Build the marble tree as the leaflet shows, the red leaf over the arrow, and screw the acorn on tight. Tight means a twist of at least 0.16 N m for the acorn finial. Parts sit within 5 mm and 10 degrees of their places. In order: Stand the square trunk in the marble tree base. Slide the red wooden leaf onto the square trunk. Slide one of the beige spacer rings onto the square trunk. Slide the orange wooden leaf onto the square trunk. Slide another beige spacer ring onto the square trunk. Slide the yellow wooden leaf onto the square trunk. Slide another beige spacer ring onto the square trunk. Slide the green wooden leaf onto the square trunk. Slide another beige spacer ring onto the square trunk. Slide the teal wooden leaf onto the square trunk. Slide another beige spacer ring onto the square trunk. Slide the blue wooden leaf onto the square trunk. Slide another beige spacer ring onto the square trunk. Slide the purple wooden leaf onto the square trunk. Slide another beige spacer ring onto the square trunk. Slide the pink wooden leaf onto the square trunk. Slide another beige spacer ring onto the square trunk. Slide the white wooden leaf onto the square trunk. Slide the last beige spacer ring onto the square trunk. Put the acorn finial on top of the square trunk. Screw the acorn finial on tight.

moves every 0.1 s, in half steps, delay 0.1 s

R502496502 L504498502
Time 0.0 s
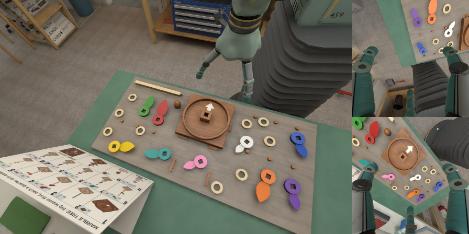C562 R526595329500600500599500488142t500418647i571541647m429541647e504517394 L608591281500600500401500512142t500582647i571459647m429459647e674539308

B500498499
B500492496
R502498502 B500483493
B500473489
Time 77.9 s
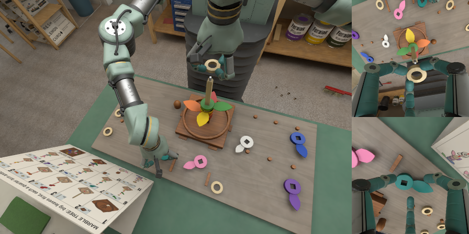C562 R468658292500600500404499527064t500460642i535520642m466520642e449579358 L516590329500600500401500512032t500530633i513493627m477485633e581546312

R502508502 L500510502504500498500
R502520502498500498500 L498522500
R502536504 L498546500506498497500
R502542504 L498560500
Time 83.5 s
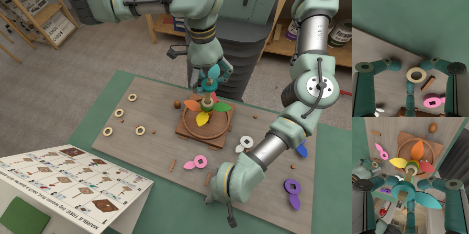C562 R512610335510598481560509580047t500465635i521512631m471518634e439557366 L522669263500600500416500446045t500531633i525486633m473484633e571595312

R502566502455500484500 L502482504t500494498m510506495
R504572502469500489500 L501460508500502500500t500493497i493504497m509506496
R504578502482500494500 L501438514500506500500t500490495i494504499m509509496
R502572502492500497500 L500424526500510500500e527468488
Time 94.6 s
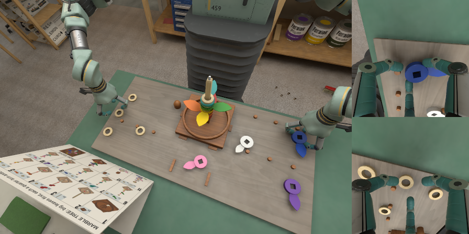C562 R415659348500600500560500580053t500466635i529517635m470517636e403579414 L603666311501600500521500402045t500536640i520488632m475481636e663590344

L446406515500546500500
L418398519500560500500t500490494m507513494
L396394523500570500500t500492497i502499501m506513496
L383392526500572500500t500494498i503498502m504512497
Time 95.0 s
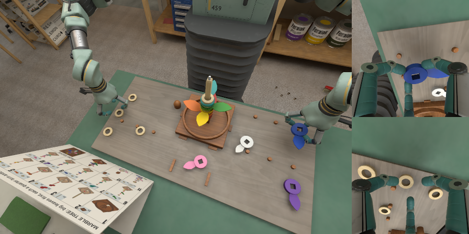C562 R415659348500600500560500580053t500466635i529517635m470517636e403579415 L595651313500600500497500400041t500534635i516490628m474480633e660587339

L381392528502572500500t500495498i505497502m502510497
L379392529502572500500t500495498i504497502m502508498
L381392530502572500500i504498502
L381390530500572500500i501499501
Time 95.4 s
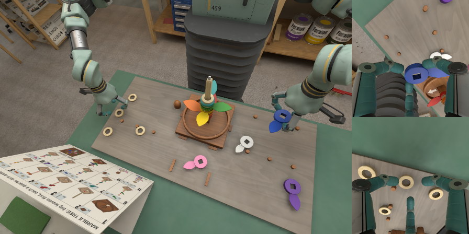C562 R415659348500600500560500580053t500466635i529517635m470517636e403579414 L574633317500600500455500411045t500535635i520488630m472482634e643583324

L381390528500572500500t500493498i499501500m505509497
L381392530500572500500i498501499m506509497
L381392528500572500500t500493497
L381392528500572502500
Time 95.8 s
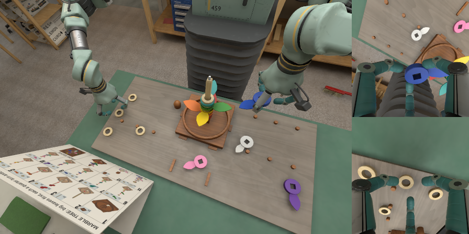C562 R415659348500600500560500580053t500466635i529517635m470517636e403579415 L553614321501600500421500438046t500535636i521488631m472482634e620571312

L381392528500570502500
L383398530502570502500
L389414528500568500500m505509497
L399434525500562500500i501500500
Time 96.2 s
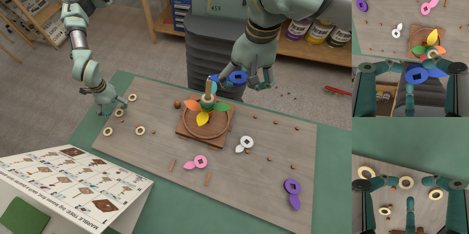C562 R415659348500600500560500580053t500466635i529517635m470517636e403579415 L532596326500600500403500477045t500535635i520488630m472482634e597554310

L426460518500546502500m505508497
L453480512500530502500
hold
hold
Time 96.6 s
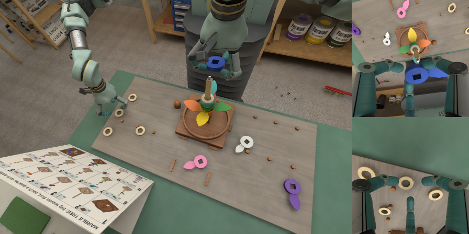C562 R414659348500600500560500580053t500466635i529517635m470517636e403579415 L516587329501600500400501508046t500535635i521488630m472482634e583545313

hold
hold
L502498502
R502500502 L502498502502500500500
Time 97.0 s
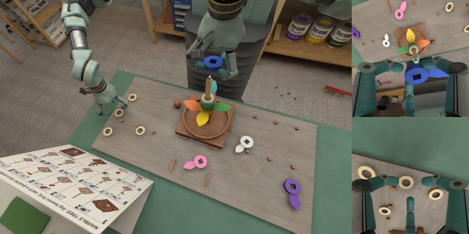C562 R415659348500600500560500580053t500466635i529517635m470517636e403579415 L516587329500600500401500510046t500535635i521488630m472482634e582545313

R504510504 L500502502510498503500
R504522504 L500508502518496504500e501538488
R504536502 L500528502522494504500
R504544500 L500548502520496502500
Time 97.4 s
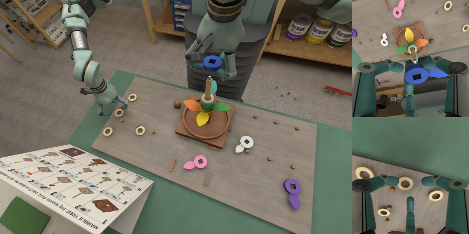C562 R415661349500600500560500580053t500466635i529517635m470517636e403580415 L515588329499600504400499509046t500535635i521488630m472482634e582547312

R504536500e505514488 L500566502
R504522502t500503498i497498498m503498497 L502572502
R502508502t500505497i496498497m504498497 L504566504502500502500
R502504502i496498498 L506554503504498502500
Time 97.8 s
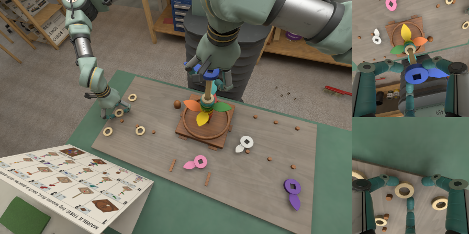C562 R415668348500600500560500580052t500466635i529517635m471517635e404583413 L514598330498599513400497508046t500535635i521488630m472482634e582558309

R504502502t500502499i497498499m500500499 L504548500511498507500
Rt500498502i498499499m501499500 L504548498521498512500
Rt500502500i495497497m505496498 L504552496532500519500
R502496502t500505499i492495495m509494496 L504554496540500522500
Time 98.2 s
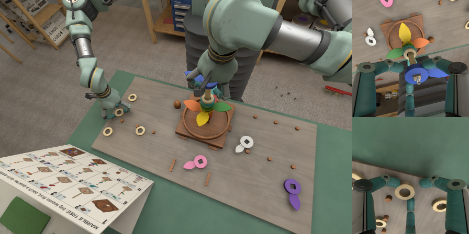C562 R415669348500600500560500580045t500469633i525514633m473516633e404583413 L515607330495598519400494506046t500535635i521488630m472482634e585567308

R502486502t500507498i491495495 L504558496542498522500
R504470500i492496497m508493495 L504562498538498519500
R514446499t500508495i495497499m507492496 L504562500527498514500
R530426499t500510495i496497500m508490496 L504558500515500509500t500495498i499500500m505506498
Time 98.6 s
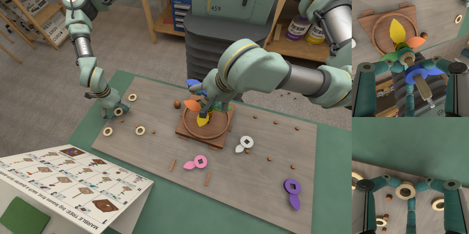C562 R415667348500600500560500580036t500470633i516510628m477516632e404582414 L515618330483589542402480502046t500535635i521488630m472482634e592584308

R559410493t500509496i498499501m507491497 L504542502t500498500i499500500m502502500
R589404490t500507498i500500502m505491498 L504526502t500501501i501500500m499499501
R614402484t500505498i502501501m503491498 L504508500t500502502i503499500m498499503
R626400483t500506498 L504494498t500504504i504498500m497499504
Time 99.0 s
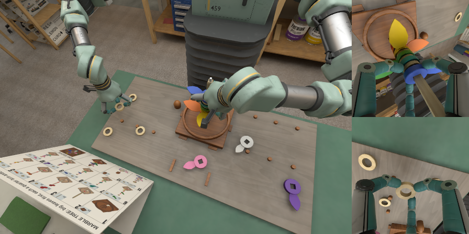C562 R423653347500600500560500580033t500471633i514508629m477517632e403576413 L515626330479585548403476501046t500535635i520488630m471481634e595591309

R630398481t500508496i498499499m507489495 L509476487t500504505i504497502m496498506
R632400482t500509495i497498498m508489494 L519464472500496498500t500505505i509495509m496499505
R632400482 L543470442499482488500t500503503i509495509m499501502
R632400484t500509496m508488495 L570486418498464476500t500497498i505497505m502503498
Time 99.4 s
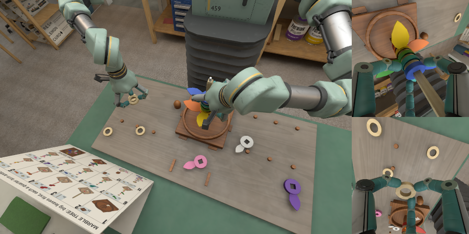C562 R445636344500600500560500580033t500471633i514508629m477516633e407568403 L516624328479586548403476501057t500540640i526485633m467479640e596589309

R632400482 L595510400497438464500t500495496e566476504
R632400482 L613528398496420455500i500500499e576488509
R632400482e574434418 L621546398494406451500e575500515
R630400483e581434421 L623558401492402451500
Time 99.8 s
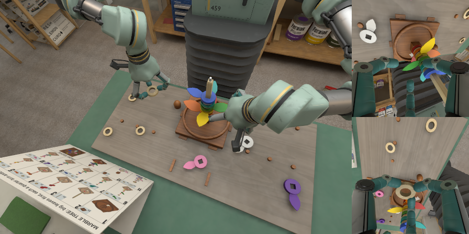C562 R468619341500600500560500580033t500471633i514508628m477516633e416559388 L530624312482590541405494470056t500537638i531482638m469482638e607584309

R630400483 L619562402490398453500
R628402483m507487494 L617564404490398457500
R628406483 L613564406487396461500
R624416485 L609566403487396465500
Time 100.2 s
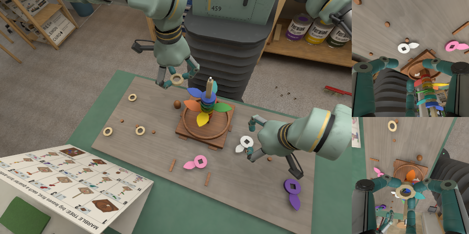C562 R491602337500600500560500580033t500471633i514508628m477516633e432547375 L551635293488595527441515421056t500536638i531482638m469482638e619586313

R610438488 L607566403485394469500
R587460492 L603568405482394472500
R553480495 L592566416480394476500
R524490500 L575564428480400480500
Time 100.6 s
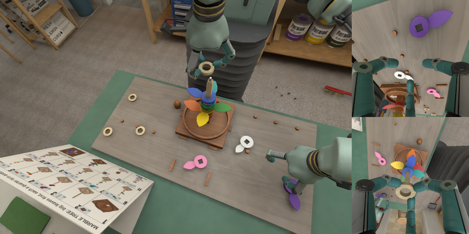C562 R511590334499600500560500580033t500471633i513507628m476516633e448538366 L571647276494599514503514401056t500536638i531482638m469482638e626590316

R506496503i499500500m507487494 L546550454481418486500
L522536476485440493500
L507518493490466497500
hold
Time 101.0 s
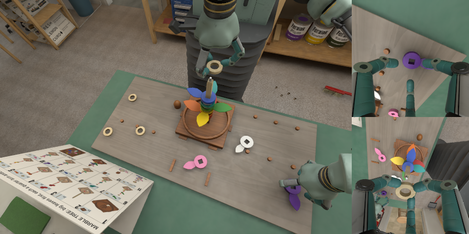C562 R514589334500600500560500580033t500471633i513508628m476516633e451537365 L581658265499600502553502415056t500536638i531482638m469482638e628595318

hold
hold
hold
hold
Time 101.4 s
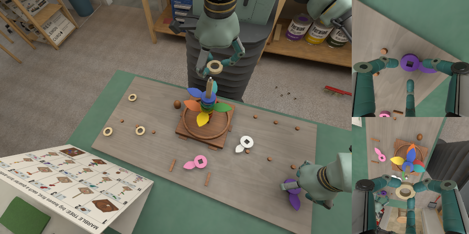C562 R514589334500600500560500580033t500471633i513508628m476515633e451538365 L582659265500600500559500419056t500536638i531482638m469482638e629597318

hold
R497498506 L498496504
R495500506 L496496504
R493500505
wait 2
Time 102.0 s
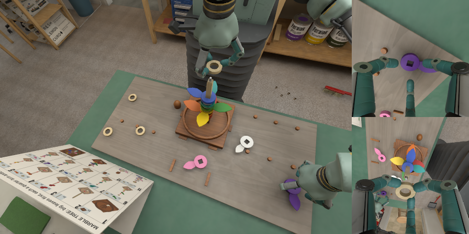C562 R514590334500600500560500580033t500471633i513508628m476515633e451538365 L582659265500600500559500419056t500536638i531482638m469482638e628597318

L500496504
R500496504
R500498504 L500498504
R495506506496500496500 L500506504500500498500
R492520505493500491500 L499518506
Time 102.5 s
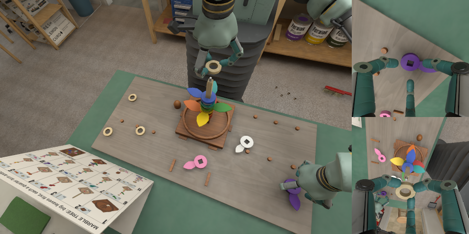C562 R513590334500600500560500580033t500471633i513508628m476515633e451538365 L582659265500600500559500419056t500536638i531482638m469482638e628597318

R492540505493500491500 L499534506
R492558503495500493500 L499542506
R498564504 L500536504
R498560504496500498500 L500522502t500499499i497501496m502501496
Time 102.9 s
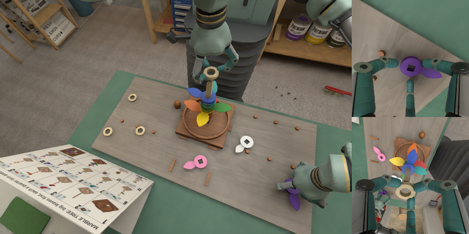C562 R512597335504600497560500580033t500471633i513508628m476515633e446544365 L581665265501600500559500419056t500536638i531482638m469482638e628599319

R500552504490500497500 L500510502t500491495i496502495m504502494
R500548504482500494500 L500506502t500496495i496502496m504502495
R498548504469500489500 L500504504t500497497i496502498m504502498
R498552504455500484500 Lt500501501i499500500m501501500
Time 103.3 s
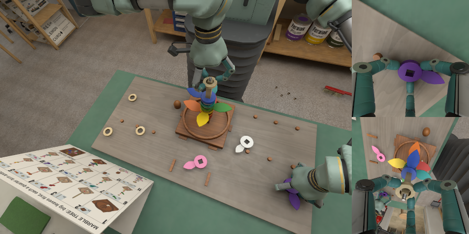C562 R512607334507599490560504580033t500471633i513508628m476515633e443551364 L582668265500600500559500419048t500531633i528484633m472484633e627601319

R498556504446500479500 Lt500500503i496503498m505503498
R500556504446500479500 Lt500496501i492505496m508505496
R502552502457500484500 L500488504t500494499i490506495m510506495
R502548502471500489500t500507497m508491495 L498474504t500493498i489506495m511506495
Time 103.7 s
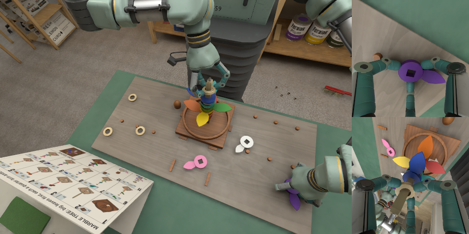C562 R512617333518590461562521576033t500471633i513508628m476515633e434563368 L582668265501600500559499419045t500532636i526486632m474485632e627601319

R502536502t500503499m503496499 L493448509500502500500t500491495i490505496
R500522504494500497500t500499501i501500500m499500500 L482426519500504500500t500491494m510505496
R500508504t500499502i502501501m499501500 L460408539500506500500
R500500504t500497504i505503502m498502499 L439402559500506500500m509506496e495466490
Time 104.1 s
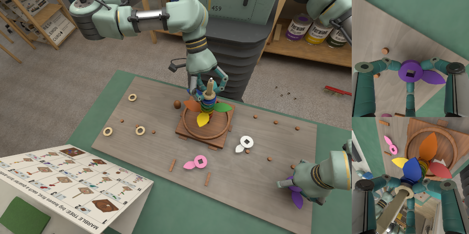C562 R513622333521586452562526574034t500469634i512506626m475516634e432570370 L580659267500600500558499418044t500531634i526486632m474485632e628598319

R493484513t500496506i506504504m497502501 L421398577502508500500
R484470527t500497504i506504504 L414396587502508500500
R460466547504500502500t500500499i508505503m497501502 L410394590502508500500
R434474562508500503500t500502496i509506503m500499499 L407394592500508500500
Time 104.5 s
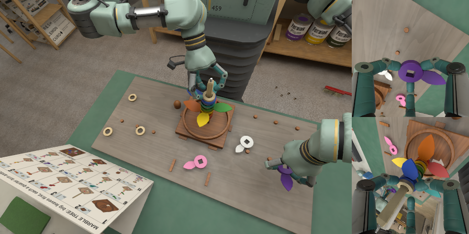C562 R511620336521586453562526574043t500465639i517510629m472518634e430569371 L567642279500600500554500416044t500531633i525486632m474485632e627591317

R406486562514500505500t500503494i509505503m501498498 L407394592500508500500
R387494554517500508500 L405394594500508500500
R378496545519500508500 L407394592502508500500e424436473
R374496541521500510500t500500499i502501501 L408394590502508500500
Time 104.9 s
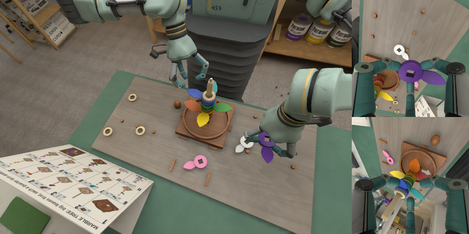C562 R495618346518590460562522576047t500469633i526515632m472516633e419567383 L551624295500600499550499413044t500531633i525485632m474485632e618583312

R374502539521500510500 L410394590502508500500t500493497i491507496m509507496
R374514539521500510500 L410396590502508500500e401418487
R376540539521500510500 L412396591502508500500
R376564539521500510500 L412398591500508500500
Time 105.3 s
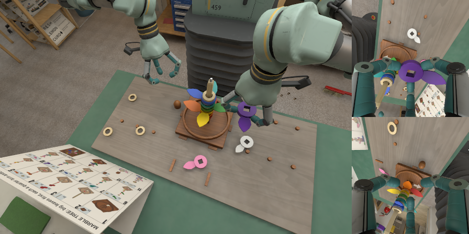C562 R475619351513594470561516578047t500469633i527516632m473516632e407565404 L536608309500600500546500411044t500531634i526486632m474486632e603570308

R376590539521500510500e472532590 L412404591500508500500
R374604539521500510500 L414414589500508500500
R376610539521500510500 L425436576502506500500
R380610538521500510500 L442462561502506500500
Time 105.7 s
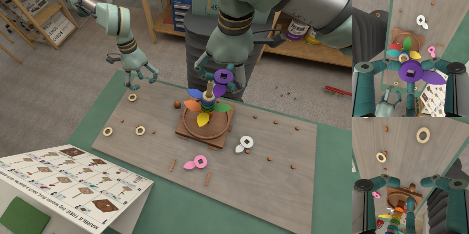C562 R450635359508598484560509580048t500468633i527516633m473516632e401571421 L518590326501600499541499409044t500532634i526486632m474486632e584556309

R395606533521500510500 L467482537
R415600527519500510500
R448580517515500509500
R475556510509500507500
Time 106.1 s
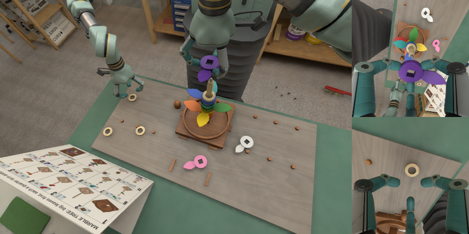C562 R432654365503600496559501581048t500468633i527516633m473516632e400577428 L512587332501600500540500408044t500532634i526486632m474486632e574552312

R494528503506500505500
hold
hold
hold
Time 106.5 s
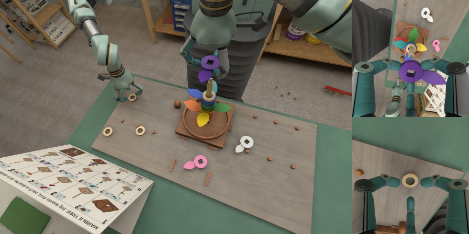C562 R429660366501600500559500581048t500468633i527516633m473516632e401580426 L512587332501600500540500408044t500532634i526486632m474486632e574552312

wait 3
R504496500 L504498500
R506496499 L508500499
hold
R506496499
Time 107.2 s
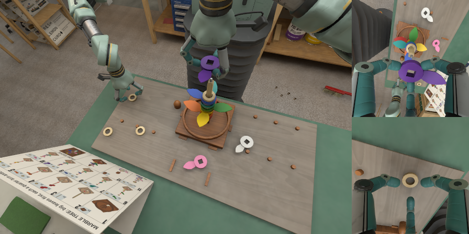C562 R430660365501600500559500580048t500468633i527516633m473516632e401580426 L512587332501600500540500408044t500532634i526486632m474486632e574552311

R504496500
hold
Lt500491496i492507496m508507496
hold
R502506502 L506506501
R500518502 L510518499498500502500
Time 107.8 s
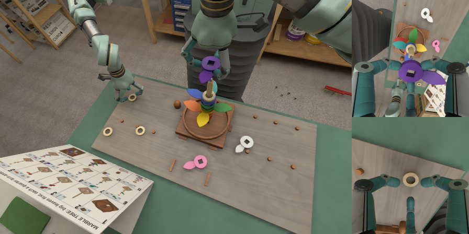C562 R430660365501600500559500581048t500468633i527516633m473516632e401580426 L513587332501600500540500408044t500532634i526487632m474486632e575553311

R500532502 L512542499
R502542500500500502500 L510562499
R504536502e503516486 L506570501
R504524500t500501500i498499500m502498500e503508484 L504566502
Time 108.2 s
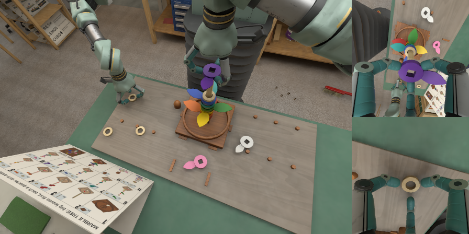C562 R430666365500600500559500581048t500468633i527516633m473516632e401582425 L514595331500600499540499408044t500532634i526487632m474486632e576558310

R502510502t500509500i496498500m504497500 L504560502
R502504502 L504560502
R502500502i496498500m504498500 L504568502
Rt500499500i499500500m501500500 L504578502
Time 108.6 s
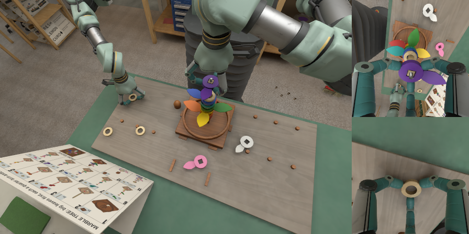C562 R430669365500600500559500581038t500476633i525514633m475514633e401583424 L514606331500600499539499408044t500532634i526487632m474486632e577567309

Rt500501499i496497498m504498498 L504570502
Rt500504497i492495496m508496496 L504552500t500493497i493506497m507506497
R502488500t500507496i490494494m510494494 L502528500t500497499i497502499m503503499
R504472502 Lt500500501i501500500m499500500
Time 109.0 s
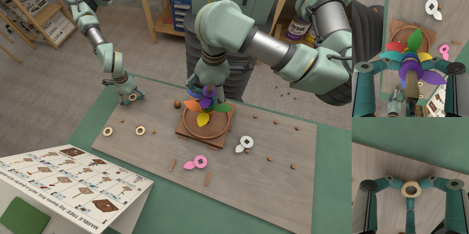C562 R430669365500600500559500581036t500476632i524513632m477513632e401583424 L514618331500600499540499408044t500532634i526487632m474486632e578576309

R510448499 L502500502t500502502i502499500m498499500
R523428494i491496496m509496496 L504490502498500500500t500502503i502499501m497498502
R550412482 L507472491t500503504i502499501
R577402471 L514456477t500502503
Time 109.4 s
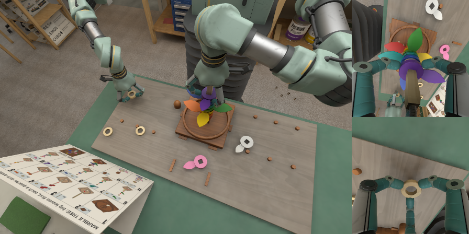C562 R431660365500600500559500580035t500476632i523513632m477513631e401580424 L514618331500600499540499408050t500534636i528485633m471485634e578577309

R600396461 L529456442t500499499i503498503m499499502
R612394456 L542468407t500499498
R619394454e536450393 L546488384500502500500i501498502m499499501
R621394452e546442388 L539504377500506500500
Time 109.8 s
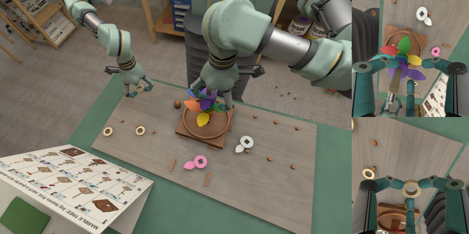C562 R448643358500600500559501581035t500476632i523513632m477513631e403573413 L519612320501600499540499408053t500534637i531484636m470483636e584571308

R620394454 L514534393500512500500m500499500
R618396456 L484568412500520500500t500501501i501499502m499499502
R618394456 L458606430500526500500m499499502
R616394456 L445632439500528502500
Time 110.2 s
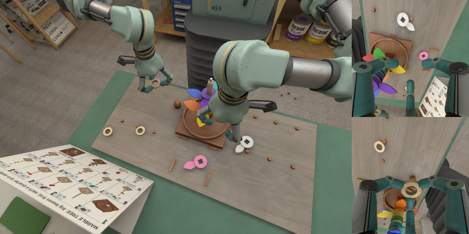C562 R469624349499600500559501580035t500476632i523513632m477513631e412563394 L520619301501600500532500405055t500535637i531482637m469482637e590571307

R619394454 L441648445500528502500
R619396454 L442652447498530502500t500501500
R620396454 L450638455498528502500
R620398456 L463618469498524502500
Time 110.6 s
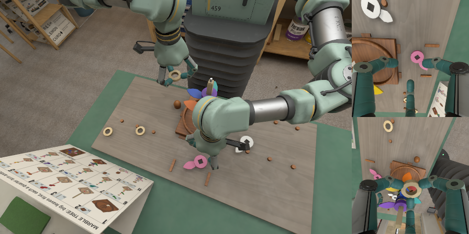C562 R489606341499600500559500580035t500476632i523513632m477513631e427551378 L510645291500600501515501401056t500536637i532482638m468482638e580584309

R616408458 L477580484498516502500
R610424462 L488544495t500500501
R587450470
R562474479 L498502504
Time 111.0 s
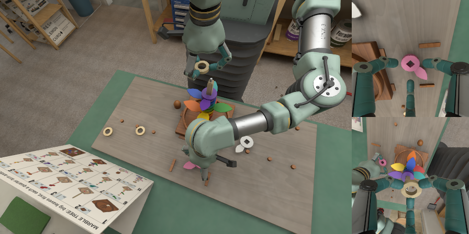C562 R509591333499600500559500580035t500476632i523513632m477513631e446540367 L506658287500600500506500400057t500536638i532482638m468482638e572593311

R531490489
hold
hold
Ri490496496
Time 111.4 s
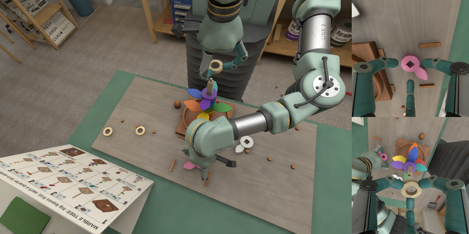C562 R515589331500600500559500580035t500476632i523513632m477513631e454538364 L506659287500600500506500400057t500536638i532482638m468482638e572593312

hold
hold
R502498502
hold
R500500504 L500496504
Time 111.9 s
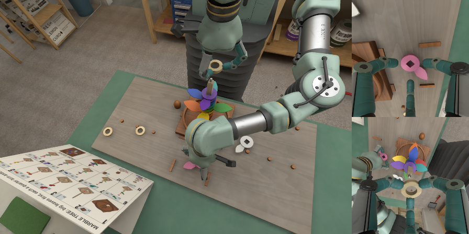C562 R515589331500600500559500581035t500476632i523513632m477513632e454538364 L506659287500600500506500400057t500536638i532482638m468482638e572593312

hold
hold
hold
R494508501500500496500 L500510504500502500500
R490522499501500494500 L497522506500504500500
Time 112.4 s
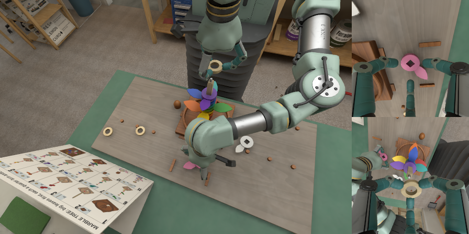C562 R515590331500600500559500581035t500476632i523513632m477513632e453538364 L506659287500600500506500400057t500536638i532482638m468482638e572593312

R488544499501500494500 L497538506e483532511
R492560499500500496500 L498544504e485536513
R496564502 L500538502
R500560502 L502522502500500500500t500498498i497502495m504502495
